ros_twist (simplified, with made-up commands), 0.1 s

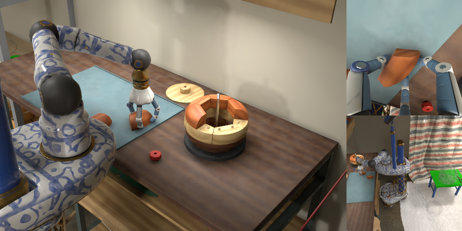R 442 69 24, 0 -1 -100, 5 -100 1, 59, tips 0 -42 147, 29 21 146, -28 19 145. Base. Camera -484 -912 918, 63 56 -54, 67 -74 1

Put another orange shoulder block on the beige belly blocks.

twist: {linear: {x: 0.000, y: 0.000, z: 0.050}, angular: {x: 0.00, y: 0.00, z: 0.00}}
gripper: {position: 0.044}
thumb: {thumb_x: 0.000, thumb_y: 0.000, thumb_z: 0.000}
index: {index_x: 0.000, index_y: 0.000, index_z: 0.000}
middle: {middle_x: 0.000, middle_y: 0.000, middle_z: 0.000}
cmd_vel: {linear: {x: 0.000, y: 0.000}, angular: {z: 0.00}}
